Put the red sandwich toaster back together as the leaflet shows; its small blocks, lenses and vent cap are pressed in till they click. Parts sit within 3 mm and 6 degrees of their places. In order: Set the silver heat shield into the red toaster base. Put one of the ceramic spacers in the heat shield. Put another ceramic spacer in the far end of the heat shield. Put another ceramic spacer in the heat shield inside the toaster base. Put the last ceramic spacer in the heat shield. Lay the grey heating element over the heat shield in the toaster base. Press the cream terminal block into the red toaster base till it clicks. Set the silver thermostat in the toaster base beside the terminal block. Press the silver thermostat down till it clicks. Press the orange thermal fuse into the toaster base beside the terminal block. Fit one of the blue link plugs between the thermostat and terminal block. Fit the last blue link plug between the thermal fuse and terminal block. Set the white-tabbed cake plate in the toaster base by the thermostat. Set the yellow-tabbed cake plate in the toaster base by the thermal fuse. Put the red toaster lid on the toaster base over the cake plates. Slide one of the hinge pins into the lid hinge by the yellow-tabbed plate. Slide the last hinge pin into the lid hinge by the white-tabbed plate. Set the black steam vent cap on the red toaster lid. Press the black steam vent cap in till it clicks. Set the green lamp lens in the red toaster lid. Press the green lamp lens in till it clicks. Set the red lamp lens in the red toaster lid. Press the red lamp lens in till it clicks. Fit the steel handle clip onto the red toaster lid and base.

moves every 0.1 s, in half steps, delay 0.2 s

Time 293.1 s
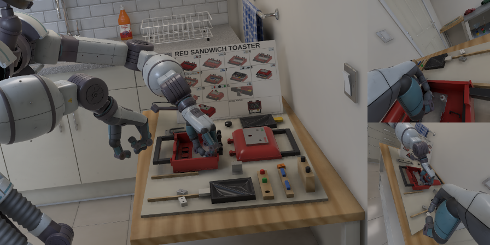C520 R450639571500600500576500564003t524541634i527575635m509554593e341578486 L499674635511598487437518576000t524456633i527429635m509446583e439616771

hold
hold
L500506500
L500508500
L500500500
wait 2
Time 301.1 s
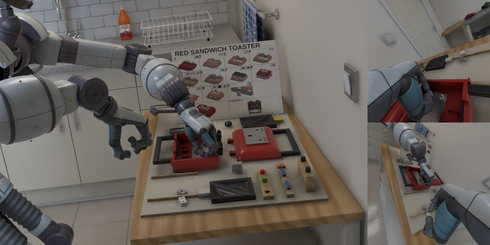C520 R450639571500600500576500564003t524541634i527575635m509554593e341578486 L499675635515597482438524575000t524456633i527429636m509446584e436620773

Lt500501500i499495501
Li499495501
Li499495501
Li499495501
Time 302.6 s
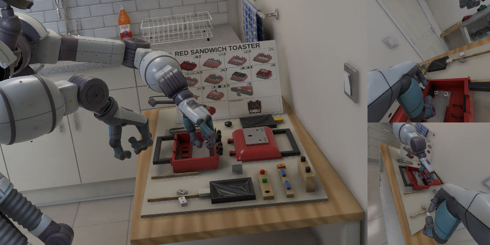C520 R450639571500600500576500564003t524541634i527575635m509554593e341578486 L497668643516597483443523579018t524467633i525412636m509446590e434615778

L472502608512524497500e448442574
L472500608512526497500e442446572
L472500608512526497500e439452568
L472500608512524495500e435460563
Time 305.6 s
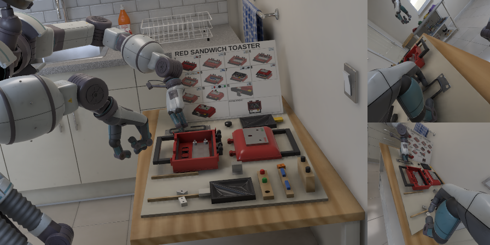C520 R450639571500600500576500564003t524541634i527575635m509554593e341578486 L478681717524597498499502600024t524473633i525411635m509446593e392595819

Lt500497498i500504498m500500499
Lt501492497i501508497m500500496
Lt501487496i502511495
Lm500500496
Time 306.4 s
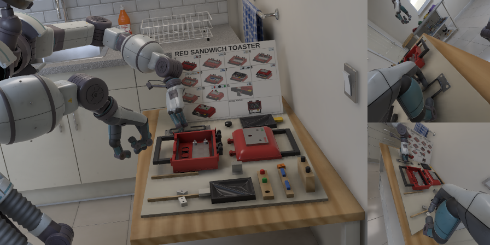C520 R450639571500600500576500564003t524541634i527575635m509554593e341578486 L478681717524597498499502600021t524471634i525414635m509446587e392595819

L500490500m500500496
L500484500
L500476500t501487496i502510497m500500496
L500466500t500494499i500504500m500499497
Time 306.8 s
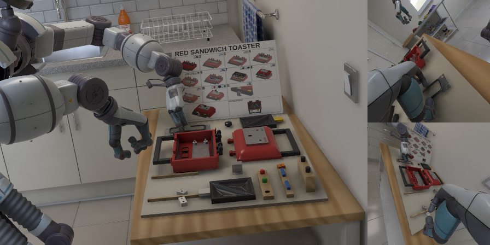C520 R450639571500600500576500564003t524541634i527575635m509554593e341578486 L478680717524597498499502600017t524469633i526418633m509446583e392594820

L505456492t499509504i499495505m500500512e504482500
L505468490t499508504i499497505
L504486494t499503503i500501504
Li500504501
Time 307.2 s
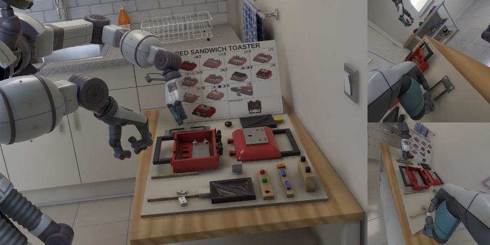C520 R450639571500600500576500564003t524541634i527575635m509554593e341578486 L478673717524597498499502600001t525458630i527427632m509446582e391592820

L500500500t500495500i501505500m500500501
Lt500494500i501505500
Li501505500
Lt500496500i500505500
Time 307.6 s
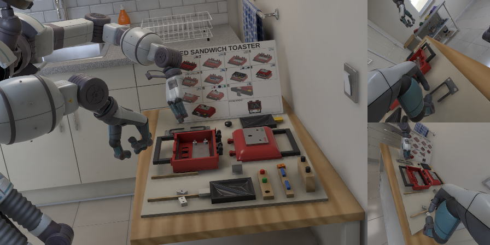C520 R450639571500600500576500564003t524541634i527575635m509554593e341578486 L479671716524597498499502600003t524461634i527428636m509446592e392591820

Lt500496500
L494506500500500502500t500501500i499493500
L476522498499502510500t500506500i499489500
L464536497501504514500t500510500i499487500
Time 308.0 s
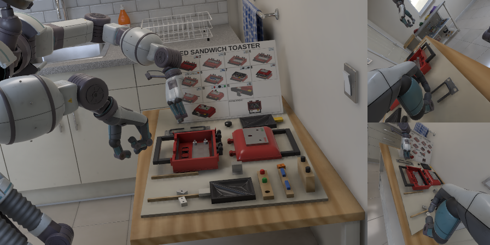C520 R450639571500600500576500564003t524541634i527575635m509554593e341578486 L478671716524597498499502600000t524455634i528434636m509446593e392591820

L468540498501504514500t500511500i499488500
L478532498499502510500t500511500i498489499
L488516499t500510500i498490499
hold
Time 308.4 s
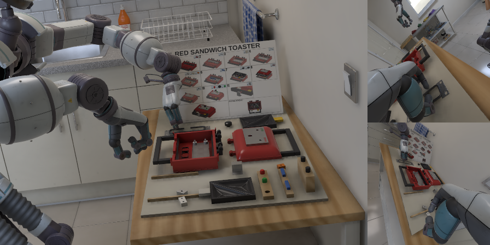C520 R450639571500600500576500564003t524541634i527575635m509554593e341578486 L472678715516599498501502600010t524464634i526420636m509446593e392594820

hold
hold
L502502500
L502506500
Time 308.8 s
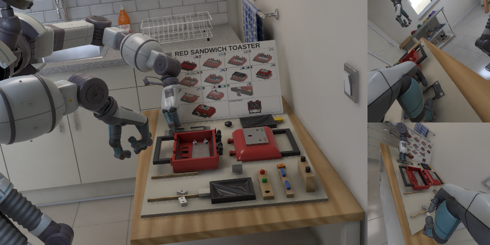C520 R450639571500600500576500564003t524541634i527575635m509554593e341578486 L470679715514599497501503600025t524473634i525410635m509446593e392594820

L500508500
L500508500
L500506500
L500504500
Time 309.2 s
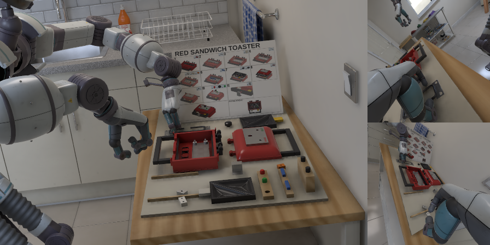C520 R450639571500600500576500564003t524541634i527575635m509554593e341578486 L471681715514599497501502600025t524473634i525410635m509446593e392595819

L500504500
L500504500
L500504500
L500504500
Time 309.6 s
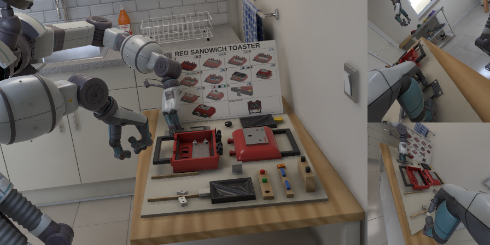C520 R450639571500600500576500564003t524541634i527575635m509554593e341578486 L471682715514599497501502600025t524473634i525410635m509446593e392595819

L500504500
L500500500
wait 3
Lt500501500
hold
Lt500497500i500502501
Lt500495500i501504501
Li501505500
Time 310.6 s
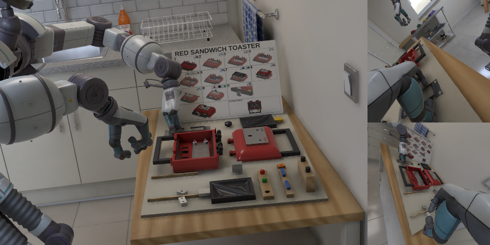C520 R450639571500600500576500564003t524541634i527575635m509554593e341578486 L471682715514599498501502600026t524474633i525410635m509446593e392595819

Lt500501500i501505500
Lt500501500i500501500
Lt500499499i500503499m500500499
L500502500t500497499m500500496
L498500496502496502500t500496499i500504499
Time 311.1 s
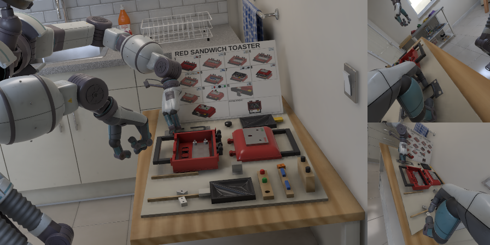C520 R450639571500600500576500564003t524541634i527575635m509554593e341578486 L471682715514599497501503600022t524472633i525414635m509446593e392595819

L497500492502492502500m500500496
L495500488500488502500m500500496
L493500483500482504500t501496499
L492500479500478504500t501495499i501504499m500500496
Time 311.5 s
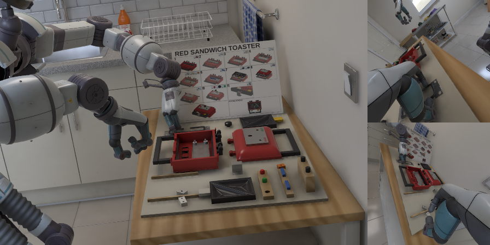C520 R450639571500600500576500564003t524541634i527575635m509554593e341578486 L470682714513599499497502600020t524471633i525414635m509446588e393595819

L492500475498478504500
L494500477498478504500i501506498m500500497
L494502479498478504500t501493498i501507497m500499497
L495502484500482504500
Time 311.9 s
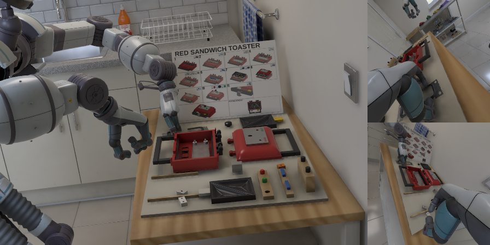C520 R450639571500600500576500564003t524541634i527575635m509554593e341578486 L469682710509600500481502598020t524470633i526414636m509446584e393595819

L497500488500488502500m500499497
hold
L500502498498498500500
hold
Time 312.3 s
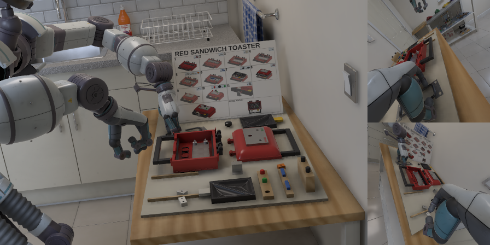C520 R450639571500600500576500564003t524541634i527575635m509554593e341578486 L468682707507600501470502595020t524470633i525414635m509444580e394595819

L500500502500500500500
hold
hold
Lt500496499i500504499
Lt500499500i500501500
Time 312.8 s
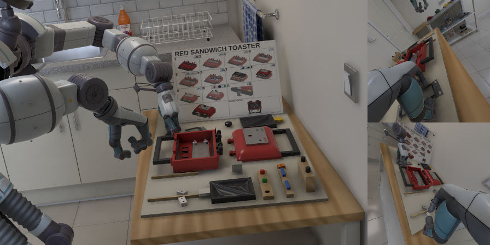C520 R450639571500600500576500564003t524541634i527575635m509554593e341578486 L468682707507600500469502595020t524470633i525414636m509444579e394596819

Lt500501500i500499500
hold
Lt500502500i500499500
Lt500502500i500498500
Lt500503500i500497500
Lt500501500m500501502
Lm500501507
L504498500m500500507
